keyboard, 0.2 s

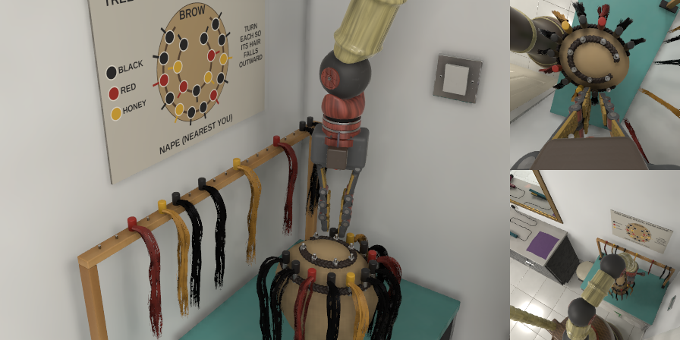R 143 557 899, 0 100 0, -97 0 25, 18. Base. Camera 1543, 0 45 89, 100 0 0

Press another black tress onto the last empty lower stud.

> r10 w1 x1
